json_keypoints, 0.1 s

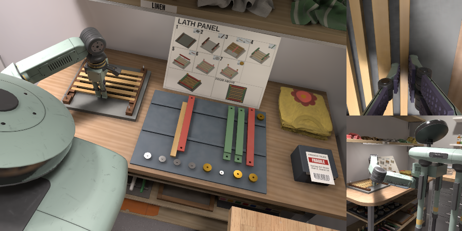R 641 123 848, 1 -1 -100, -99 -12 0, 12. Base. Camera -45 -306 1682, 62 12 -77, 28 -96 8
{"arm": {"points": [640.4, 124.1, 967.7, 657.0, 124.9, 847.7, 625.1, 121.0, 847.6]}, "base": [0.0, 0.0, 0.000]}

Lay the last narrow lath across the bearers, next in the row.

{"arm": {"points": [640.3, 123.1, 967.7, 664.5, 125.9, 847.8, 617.7, 120.1, 847.5]}}
